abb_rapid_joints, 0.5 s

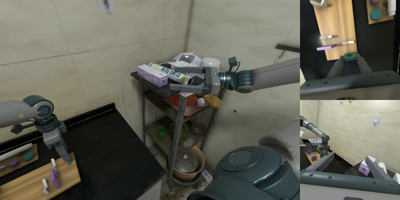R joints 37 125 -68 127 54 41 29, 444 -481 1130, 84 54 -7, 54 -83 11, 128. L joints 99 10 -112 84 -79 71 -25, 636 -6 842, 0 1 -100, 100 -9 0, 52. Torso joints 642. Base. Head -41 35. Camera 121 -60 1384, 62 -53 -58, -65 -76 0
T_ROB_R: MoveAbsJ [37.0,125.3,-68.3,126.9,53.8,41.2,29.2], vmax, fine, tool0;
T_ROB_R: g_MoveTo 128.0;
T_ROB_L: MoveAbsJ [98.8,10.0,-112.5,83.9,-79.0,70.6,-24.9], vmax, fine, tool0;
T_ROB_L: g_MoveTo 51.8;
Set_torso [641.9];
Set_base [0.0,0.0,0.0];
Set_head [-40.9,35.3];

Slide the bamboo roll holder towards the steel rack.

T_ROB_R: MoveAbsJ [37.0,125.4,-68.3,127.0,53.9,41.1,29.1], vmax, fine, tool0;
T_ROB_L: MoveAbsJ [97.6,2.4,-110.7,78.3,-78.3,71.4,-22.8], vmax, fine, tool0;
T_ROB_L: g_MoveTo 41.8;
Set_base [0.2,0.1,0.0];
